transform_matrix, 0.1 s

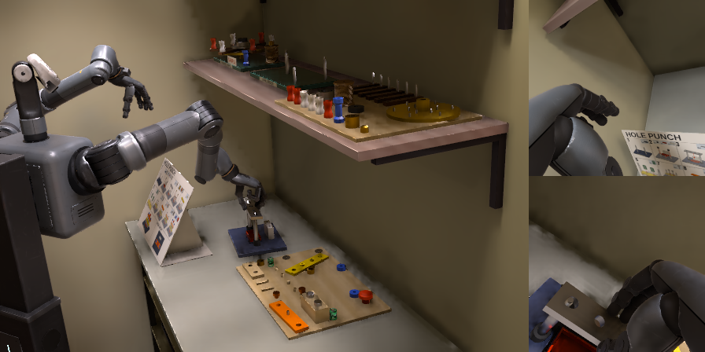R 680 -263 964, 1 -3 -100, 66 -75 3, 29, tips 17 23 124, 25 67 124, 6 70 124, -14 42 56. L 557 88 1315, 0 0 -100, -100 0 0, 96, tips 17 13 122, 29 -106 123, 6 -107 125, -18 -107 121. Base. Camera -1047 -1359 1779, 81 49 -33, 49 -87 -7
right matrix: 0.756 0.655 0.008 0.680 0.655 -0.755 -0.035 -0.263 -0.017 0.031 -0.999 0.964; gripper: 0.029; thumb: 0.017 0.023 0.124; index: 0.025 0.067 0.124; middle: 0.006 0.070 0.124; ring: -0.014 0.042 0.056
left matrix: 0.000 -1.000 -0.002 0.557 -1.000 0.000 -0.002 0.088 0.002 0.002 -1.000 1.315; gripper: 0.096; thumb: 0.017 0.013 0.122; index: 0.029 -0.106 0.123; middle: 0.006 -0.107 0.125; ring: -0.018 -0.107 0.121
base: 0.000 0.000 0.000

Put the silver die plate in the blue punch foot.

right matrix: 0.759 0.651 0.005 0.679 0.650 -0.759 -0.041 -0.267 -0.022 0.035 -0.999 0.964; gripper: 0.008; thumb: 0.021 0.062 0.109; index: 0.024 0.049 0.117; middle: 0.006 0.050 0.114; ring: -0.013 0.043 0.056
left matrix: 0.000 -1.000 -0.001 0.556 -1.000 0.000 -0.001 0.087 0.001 0.001 -1.000 1.315
